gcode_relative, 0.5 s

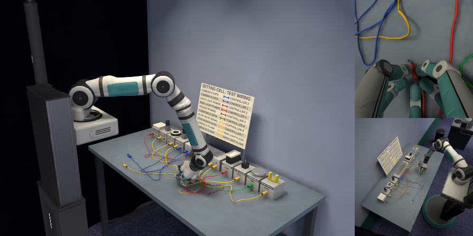R 486 -162 843, -1 67 -74, 0 -74 -67, 20, tips 0 -19 147, 18 -6 147, 9 15 144, -8 16 144, -18 -6 147. Base. Camera -487 -1369 1748, 58 74 -34, 79 -62 0

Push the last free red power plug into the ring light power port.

G91 G1 X-7.1 Y-34.4 Z40.3 A0.0 B0.0 C0.0 S21.3
M100 (middle) 1.6 -0.9 1.7
M100 (ring) -2.0 -2.3 1.3
